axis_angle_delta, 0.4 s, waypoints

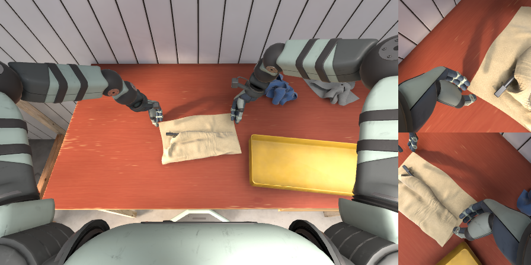R 480 -129 935, -68 20 -70, 73 15 -67, 21, tips 12 23 105, 17 56 105, 3 56 105, -11 57 102. L 505 160 877, -41 -19 -89, -91 16 38, 21, tips 12 -23 105, 18 -56 105, 3 -56 106, -10 -57 102. Base. Head 0 62. Camera 121 0 1515, 47 0 -88, 0 -100 0

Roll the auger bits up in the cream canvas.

right position: -0.4 0.2 -0.1; rotation: -0.04 -0.61 0.79 13.6; gripper: 3.8; thumb: 0.1 -0.9 0.0; index: 0.0 0.8 0.0; middle: 0.0 0.8 0.1; ring: 0.0 0.8 0.0
left position: -0.9 0.2 1.8; rotation: 0.38 -0.55 -0.74 12.2; gripper: 3.8; thumb: 0.0 0.9 0.0; index: 0.0 -0.8 0.1; middle: 0.0 -0.9 0.0; ring: 0.0 -0.8 0.0
base: 0.0 0.0 0.0
head: 0.1 -0.1
